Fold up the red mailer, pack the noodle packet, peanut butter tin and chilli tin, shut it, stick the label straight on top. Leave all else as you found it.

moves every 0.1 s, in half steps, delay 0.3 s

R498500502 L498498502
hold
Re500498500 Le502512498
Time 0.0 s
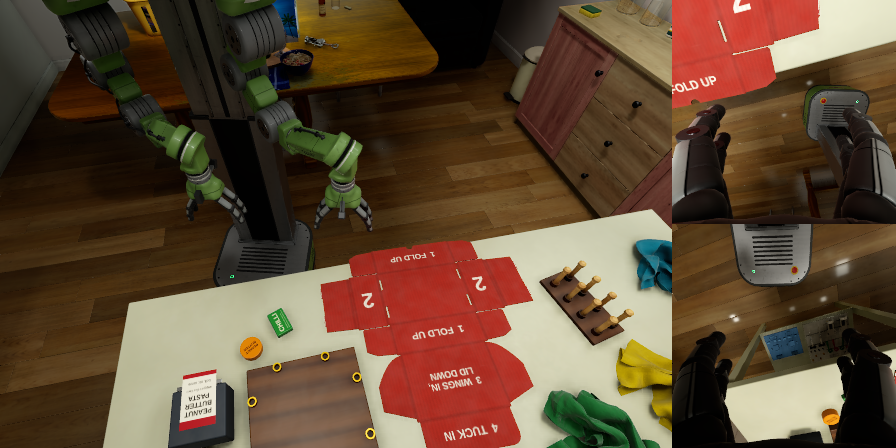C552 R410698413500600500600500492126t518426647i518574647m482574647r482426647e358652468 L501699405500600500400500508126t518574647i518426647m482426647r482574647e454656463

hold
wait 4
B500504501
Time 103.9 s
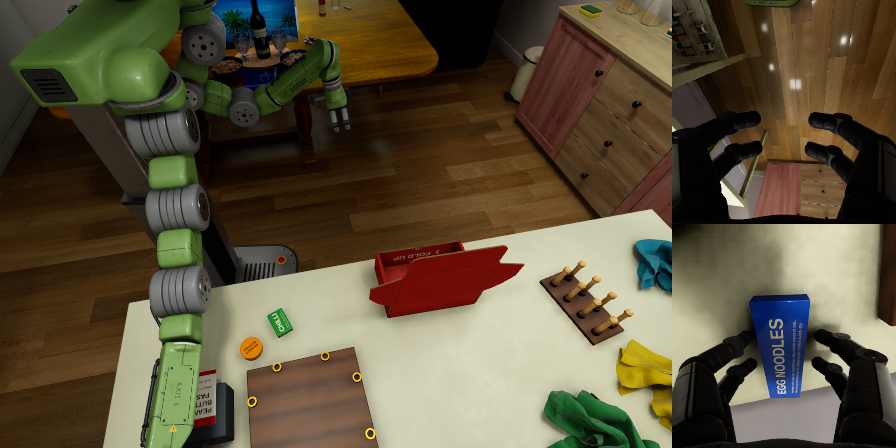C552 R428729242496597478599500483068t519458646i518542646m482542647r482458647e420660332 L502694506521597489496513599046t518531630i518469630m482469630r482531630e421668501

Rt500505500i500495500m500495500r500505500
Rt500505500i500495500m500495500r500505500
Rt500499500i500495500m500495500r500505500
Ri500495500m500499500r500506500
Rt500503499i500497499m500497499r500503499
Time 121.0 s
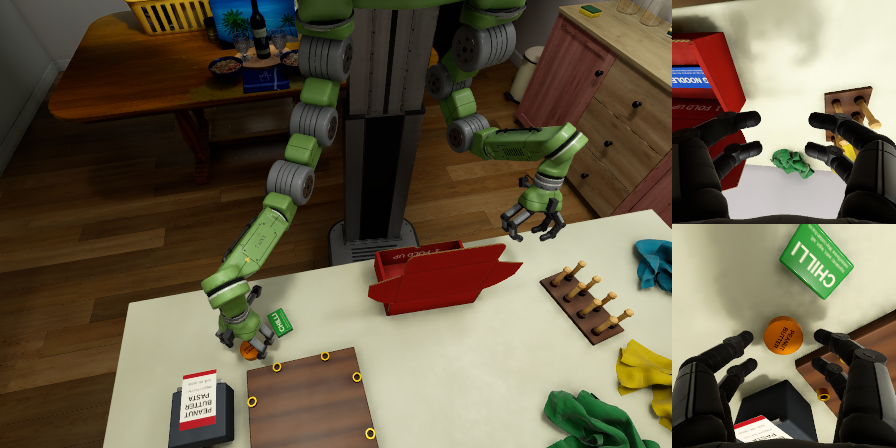C552 R440721327497600491594500466067t519458646i518542647m482541647r482459647e469658405 L620692384494594465599510509046t518531630i518469630m482469630r482531630e595672467

R500518502
hold
hold
hold
Rt500503500i500497500m500497500r500503500
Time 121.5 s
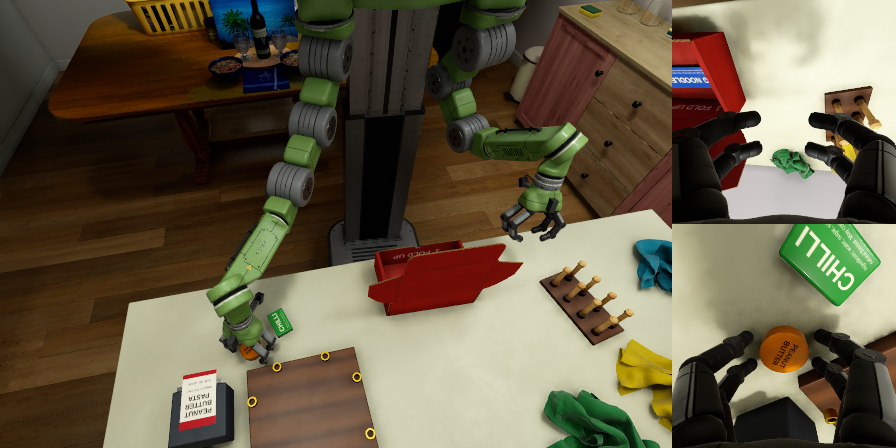C552 R440729327497600491594500465067t519458646i518542647m482541647r482459647e469659405 L620692384494594465599510509046t518531630i518469630m482469630r482531630e595672467

Rt500505500i500495500m500495500r500505500
Rt500505500m500495500r500505500
Rt500505500i500495500m500495500r500505500
Rt500505500i500495500m500495500r500505500
Rt500505500i500495500m500495500r500505500
Rt500505500i500495500m500495500r500505500
Rt500505500i500495500m500495500r500505500
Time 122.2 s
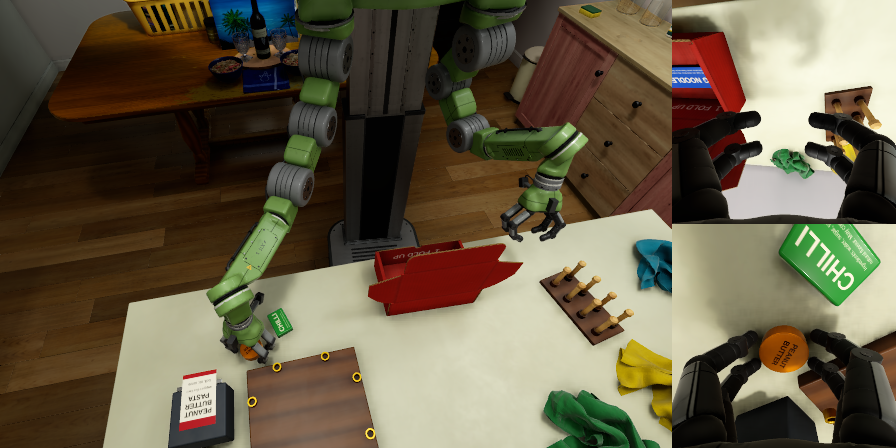C552 R440729327497600491594500465056t519465646i518536647m482536647r482464647e469660405 L620692384494594465599510509046t518531630i518469630m482469630r482531630e595672467

Rt500505500i500495500m500495500r500505500
Rt500505500i500495500m500495500r500505500
Rt500499500i500495500m500500499r500505500
Rt500501499i500497499m500497499r500502499
Rt500505499i500492498m500492498r500507498
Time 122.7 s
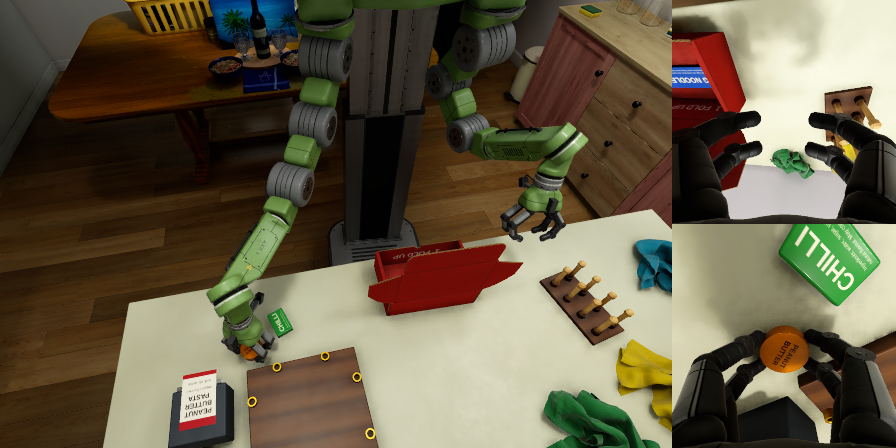C552 R440729327497600491594500465043t519472647i518530647m482530647r482471647e469660405 L620692384494594465599510509046t518531630i518469630m482469630r482531630e595672467

Rt500510498i500488497m500487497r500512497
Rt500511498i500486497m500486497r500514497
hold
Rm500486497
Ri500486496
Rr500513496
R502496502
R503484504
R503468504
R507448507
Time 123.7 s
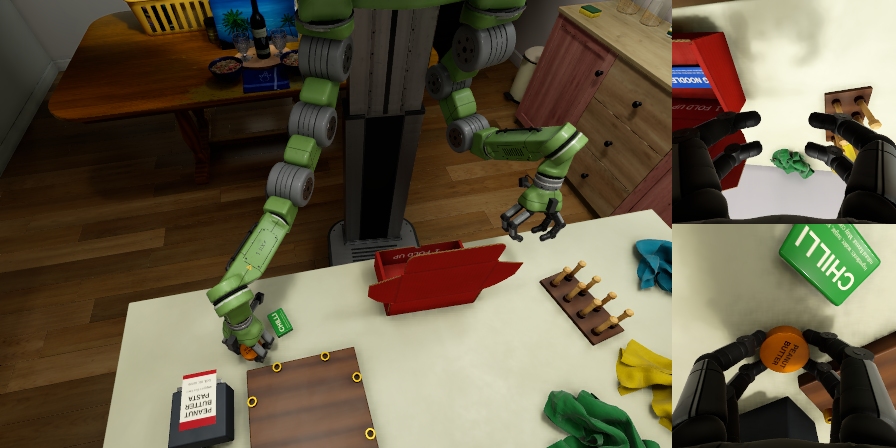C552 R440729327497600491594500465039t519473647i518528646m482528646r482473647e469660405 L620692384494594465599510509046t518531630i518469630m482469630r482531630e595672467

R518436513500496500500
R543442527500490502500
R568454544500484502500
R591468558502480500500
R602474564502476500500
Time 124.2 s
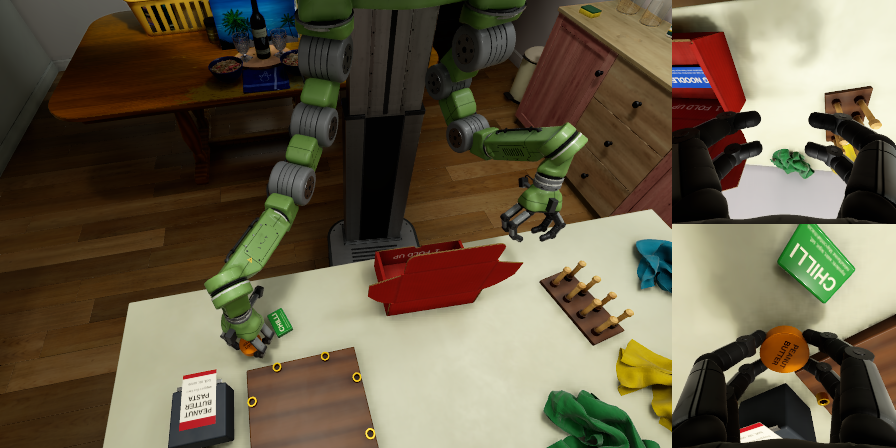C552 R442720328497599490594500466039t519473647i518528646m482528646r482474646e470660407 L620692384494594465599510509046t518531630i518469630m482469630r482531630e595672467

R604478568502476500500
R604480568502476500500
R604480566502476498500
R604480566502476498500
R604480566502476500500
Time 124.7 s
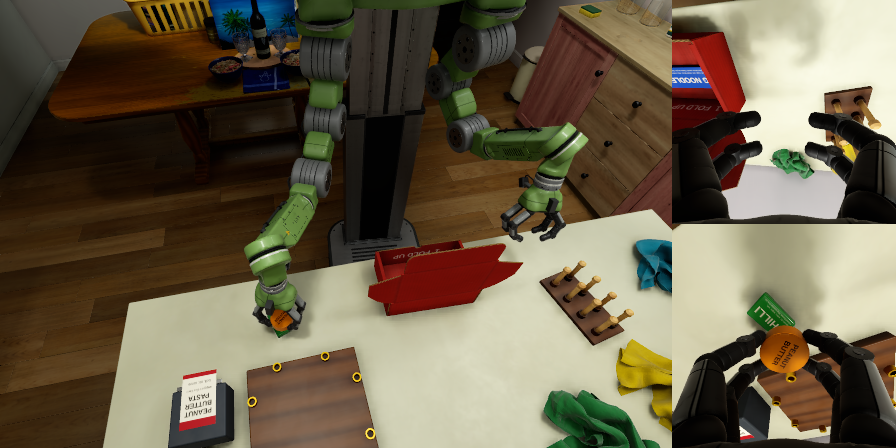C552 R464712341497599490599501483039t519473647i518528646m482528646r482473646e482669421 L620692384494594465599510509046t518531630i518469630m482469630r482531630e595672467

R604480566502476500500
R604478566502476500500
R604480564502476498500
R607484558502476498500
R611488547502474500500
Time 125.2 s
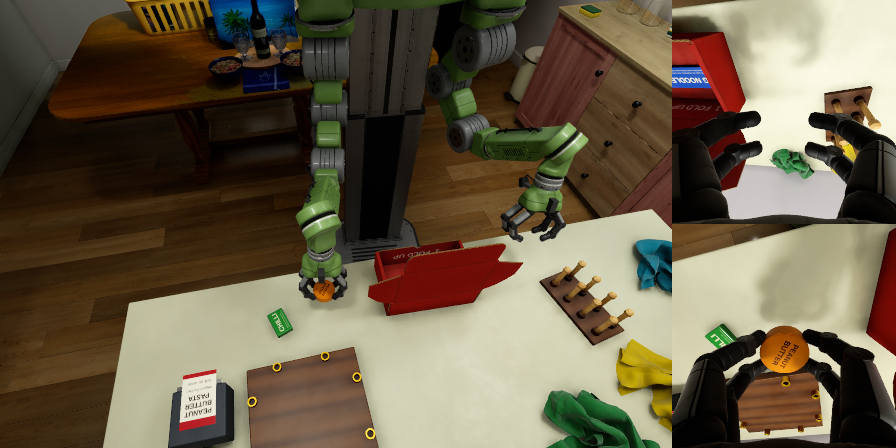C552 R490707358499599489600501504039t519473647i518528646m482528646r482474646e492673436 L620692384494594465599510509046t518531630i518469630m482469630r482531630e595672467

R615494534502474500500
R618498525502476498500
R621500519502476498500
R622500516502476498500
R622500516500476498500
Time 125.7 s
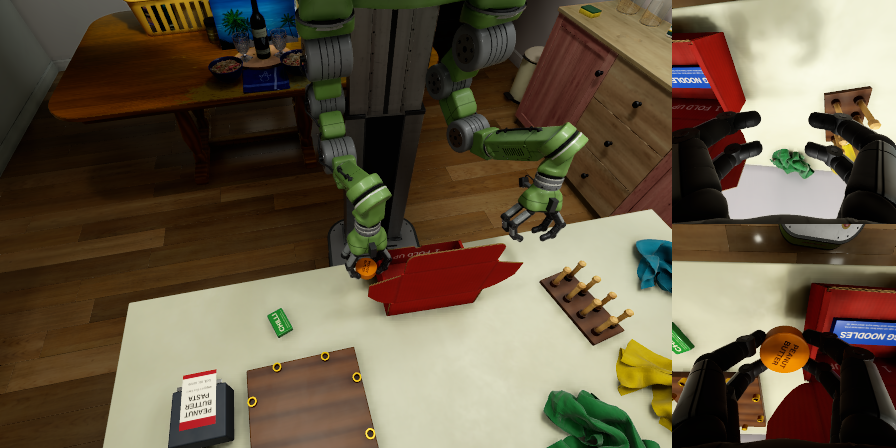C552 R518703371501599490597501526039t519473647i518528646m482528646r482474646e499672445 L620692384494594465599510509046t518531630i518469630m482469630r482531630e595672467

R620502517500476498500
R614504516500478498500
R605512511500480498500
R582526507500484498500
R557542501500488498500
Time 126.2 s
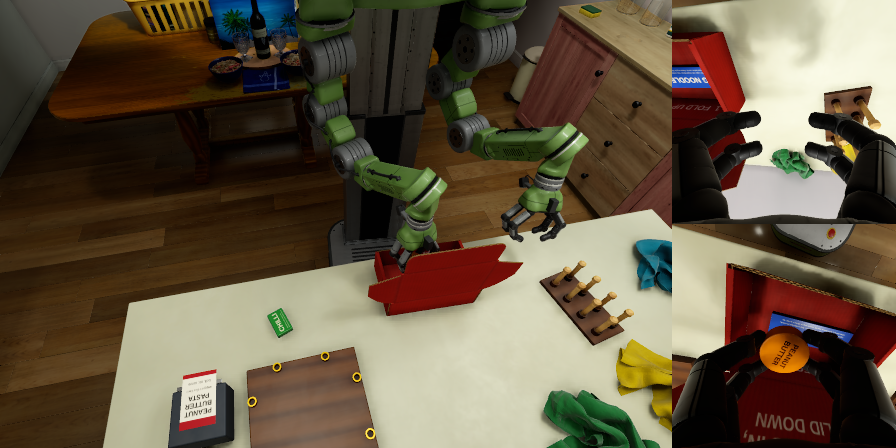C552 R550703375504600491589501545039t519473647i518528646m482528646r482474646e509672440 L620692384494594465599510509046t518531630i518469630m482469630r482531630e595672467

R530556495
R509562492
R497554496
R496542499
R498532500
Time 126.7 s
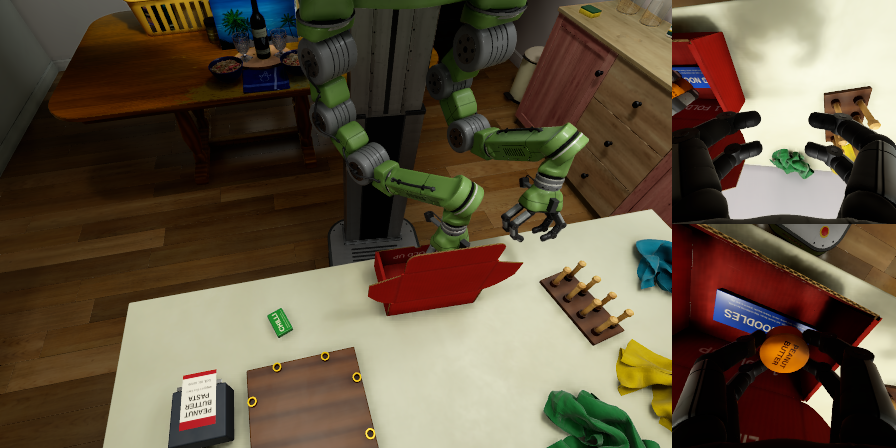C552 R569712376504600492583501556039t519473647i518528646m482528646r482474646e519674437 L620692384494594465599510509046t518531630i518469630m482469630r482531630e595672467

R498528500
R498518500
hold
hold
hold
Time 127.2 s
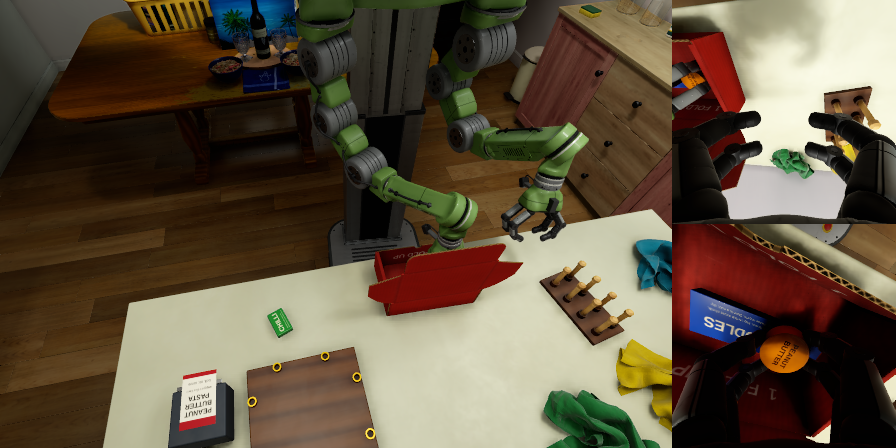C552 R569723375505600492583500556039t519473647i518528646m482528646r482474646e517678438 L620692384494594465599510509046t518531630i518469630m482469630r482531630e595672467

hold
hold
R496500501
R494500501
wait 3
Rt500505499i500493499m500493499r500506499
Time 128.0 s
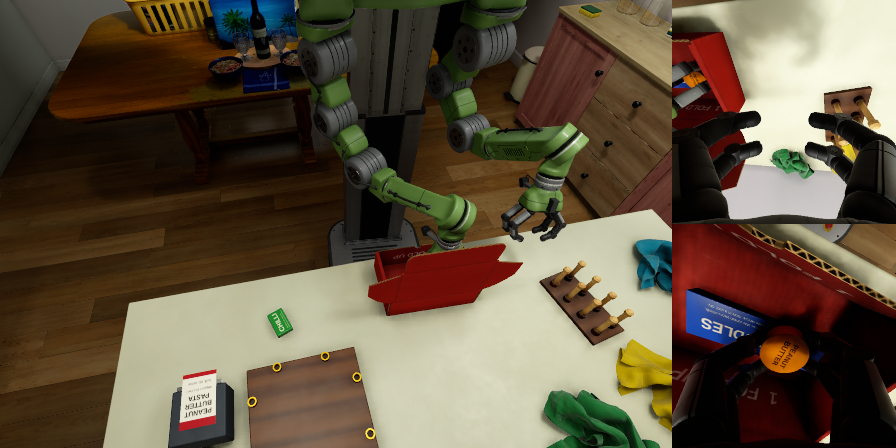C552 R569724375505600492583500556039t519473647i518528646m482528646r482474646e517679438 L620692384494594465599510509046t518531630i518469630m482469630r482531630e595672467

Rt500500501i500499500m500499500r500501500
Rt500499500i500501500m500501500r500499500
Rt500499500i500501500m500502500r500499500
Rt500498500i500502500m500502500r500498500
Rt500497500i500503500m500502500r500497500
Rt500494500i500505500m500504500r500495500
Ri500503500
Rt499495500i500501500m500501500
Rt499497499r500499500
R498476502
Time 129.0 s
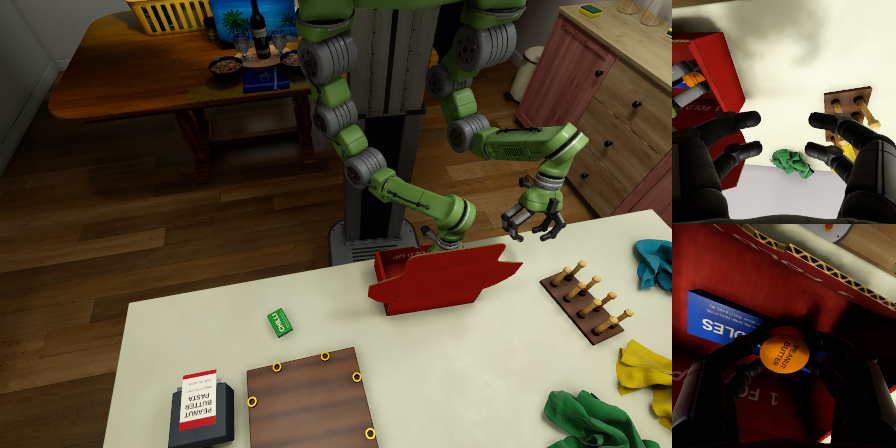C552 R569724375505600492583500556048t519469647i518533647m482532647r482469647e517679438 L620692384494594465599510509046t518531630i518469630m482469630r482531630e595672467

R498434502t500501500
R490408500t500495500i500506500m500507500r500493500
R471410499
R439436498t500496500
R402462494
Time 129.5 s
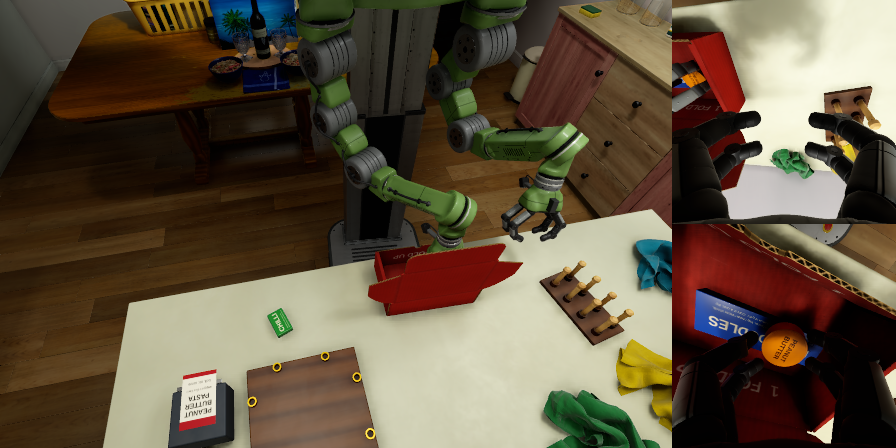C552 R568719375505599492583500556053t518464646i518534647m482533647r482467647e517677437 L620692384494594465599510509046t518531630i518469630m482469630r482531630e595672467

R373484492502502502500
R363492490
R361494490
R361494490500502502500
R362496488501502504500
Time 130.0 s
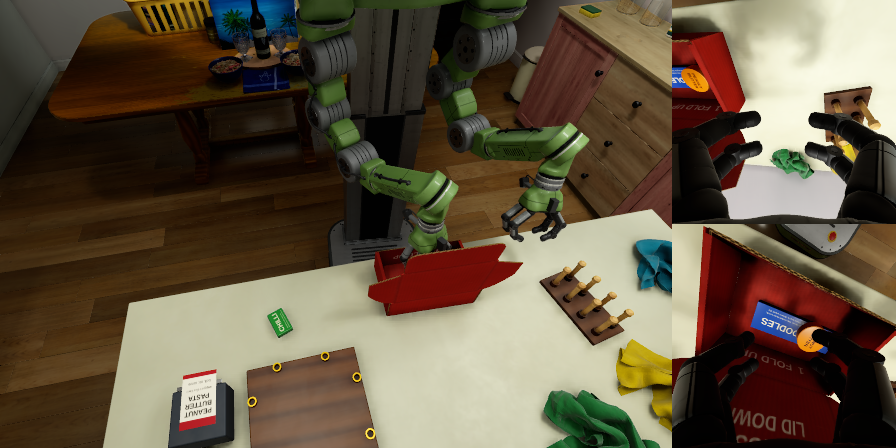C552 R551704373506599492583500556064t518460646i518540647m482540647r482460647e510673439 L620692384494594465599510509046t518531630i518469630m482469630r482531630e595672467

R363500482503502504500
R368508471
R370516460500502502500
R375522452
R376528445501502504500
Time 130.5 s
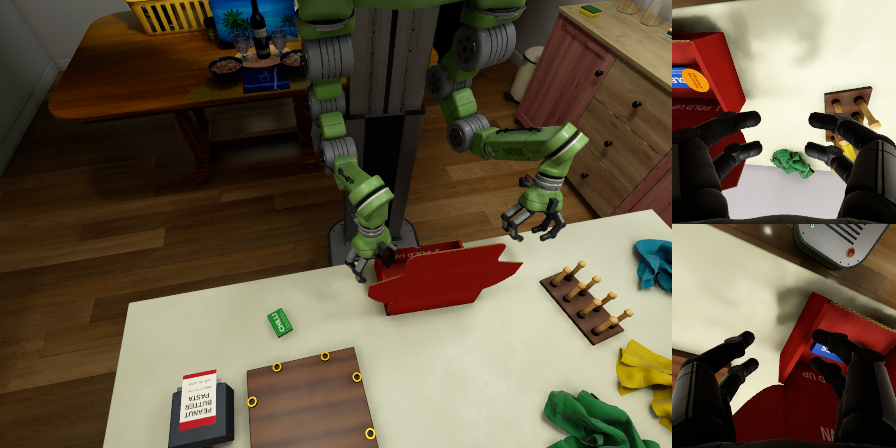C552 R516703370505600493584500555064t518460646i518540647m482540647r482460647e497672444 L620692384494594465599510509046t518531630i518469630m482469630r482531630e595672467

R377528443
R377528441498504502500
R381526444
R390524449498502502500
R412520460
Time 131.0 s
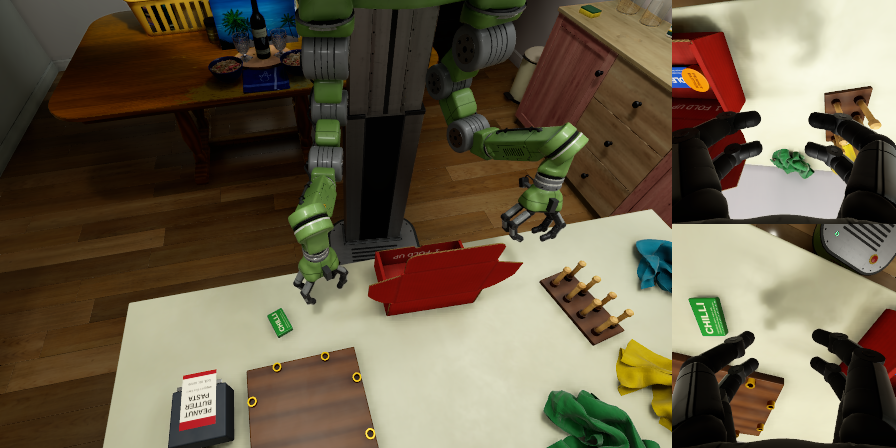C552 R484709357505600494584499554064t518460646i518540647m482540647r482460647e489671434 L620692384494594465599510509046t518531630i518469630m482469630r482531630e595672467

R439514472
R465506483
R485500494
hold
hold
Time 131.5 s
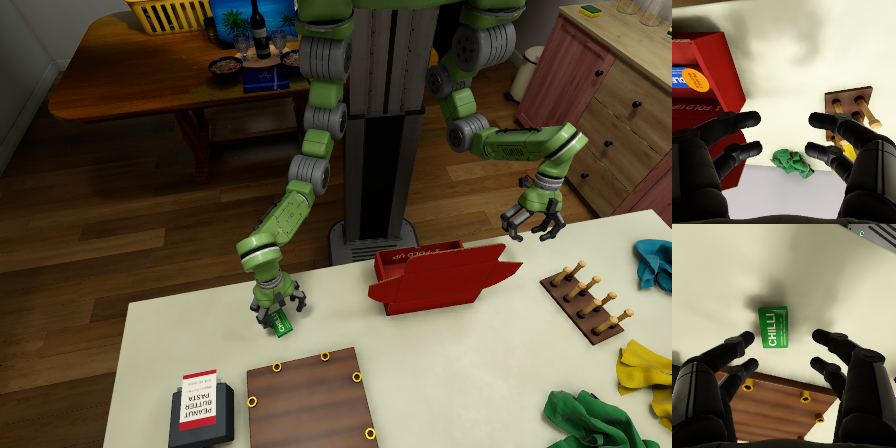C552 R459715345504600494585500552064t518460646i518540647m482540647r482460647e478668422 L620692384494594465599510509046t518531630i518469630m482469630r482531630e595672467

Re500478500
hold
R500500502
hold
R499512504
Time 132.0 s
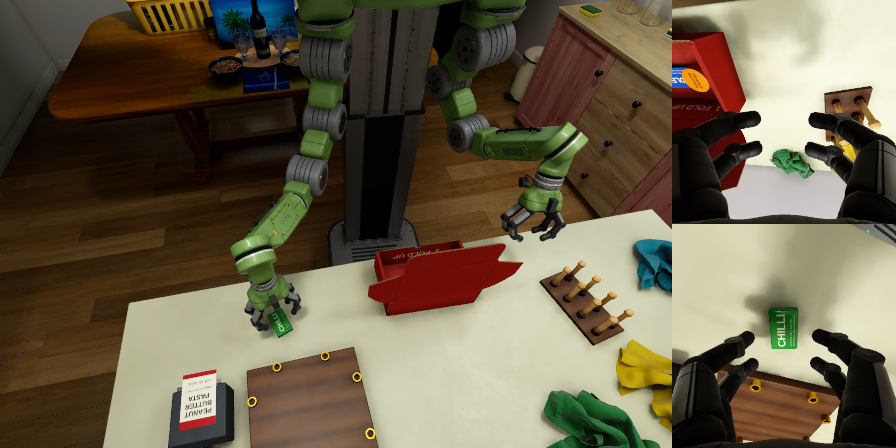C552 R457715344504600493585500552064t518460646i518540647m482540647r482460647e477668421 L620692384494594465599510509046t518531630i518469630m482469630r482531630e595672467

R497532507502500500500
R497546507
R497546505500498500500
R498540502
R500536502
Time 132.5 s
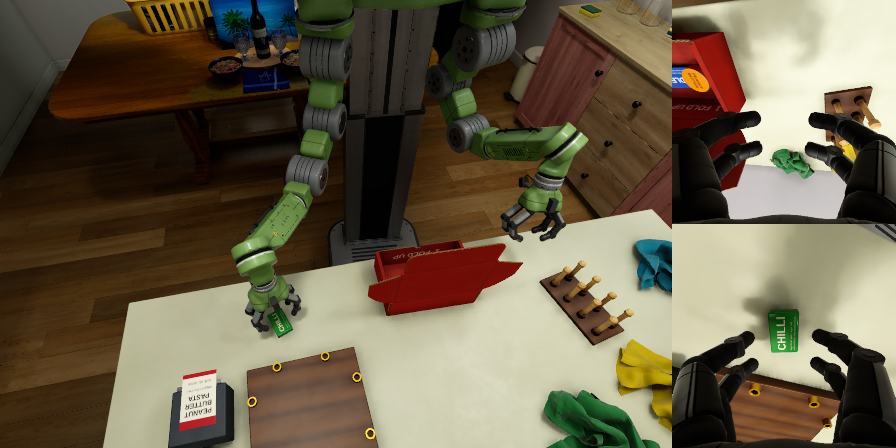C552 R457719345504600494585500552064t518460646i518540647m482540647r482460647e477668421 L620692384494594465599510509046t518531630i518469630m482469630r482531630e595672467

R500526502
hold
R500500502
hold
hold
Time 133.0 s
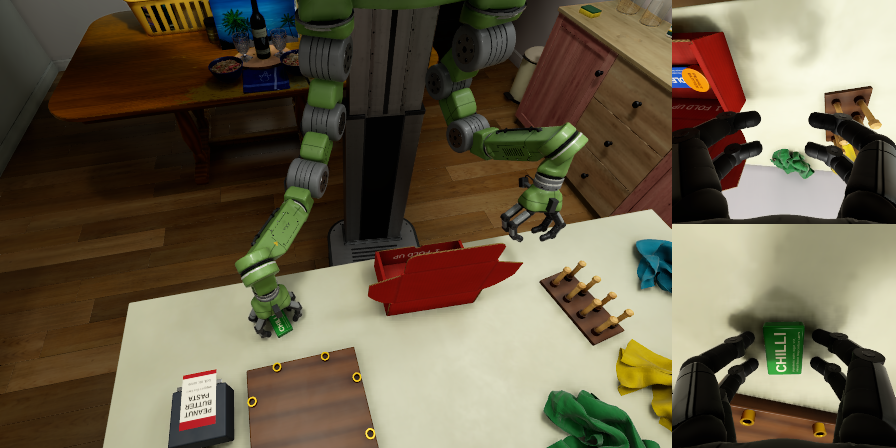C552 R457729345504600494585500553064t518460646i518540647m482540647r482460647e478672422 L620692384494594465599510509046t518531630i518469630m482469630r482531630e595672467

hold
hold
R502498502
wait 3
Rt500505500i500495500m500495500r500505500
hold
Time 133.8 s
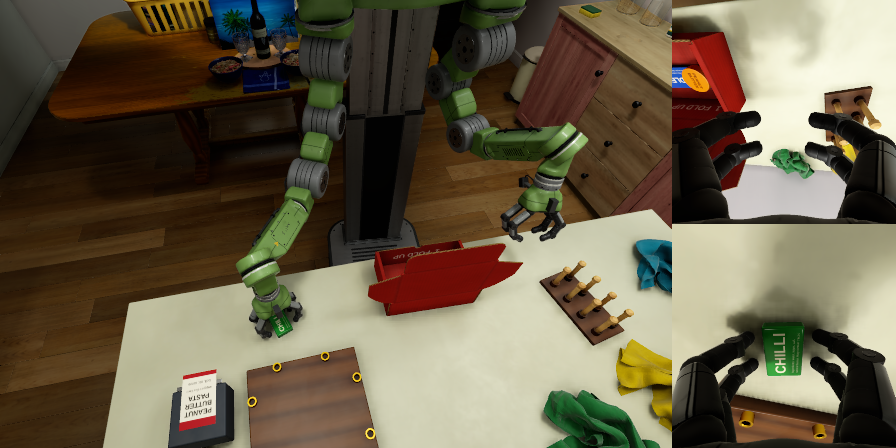C552 R457729345504600494585500553064t518460646i518540647m482540647r482460647e478672422 L620692384494594465599510509046t518531630i518469630m482469630r482531630e595672467

Rt500505500i500495500m500495500r500505500
Rt500505500i500495500m500495500r500505500
Rt500505500i500495500m500495500r500505500
Rt500505500i500495500m500495500r500505500
Rt500505500i500495500m500495500r500505500
Rt500505500i500495500m500495500r500505500
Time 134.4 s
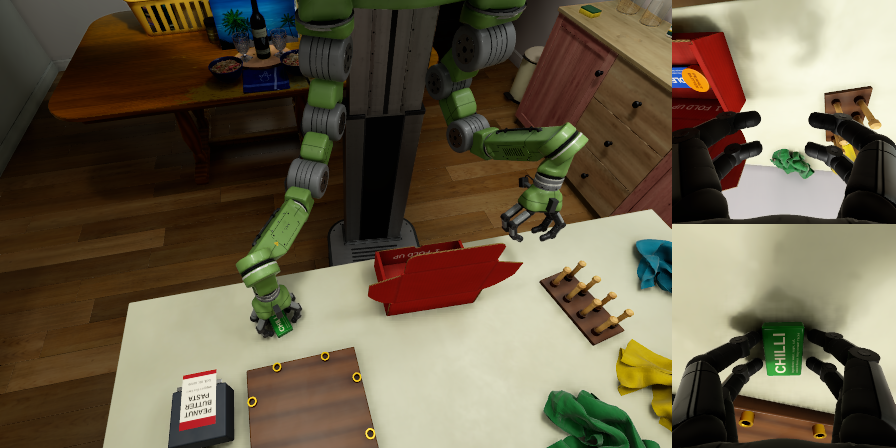C552 R457729345504600494585500553050t518467646i518534647m482534647r482466647e478672422 L620692384494594465599510509046t518531630i518469630m482469630r482531630e595672467

Rt500501500i500499500m500495500r500506500
Rt500502500i500496499m500496499r500504499
Rt500506499i500490498m500491498r500509498
Rt500510497i500485496m500486496r500514496
Rm500486496
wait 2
R500484502
R500468502
R505448505
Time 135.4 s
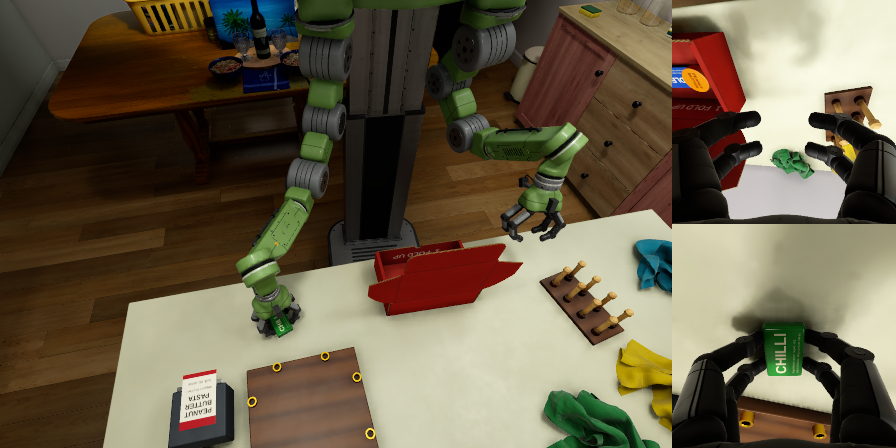C552 R457729345504600494585500553040t518472646i518529646m482528646r482472647e478672422 L620692384494594465599510509046t518531630i518469630m482469630r482531630e595672467

R514436510
R540440520
R566452532
R590464544502498502500
R601468548
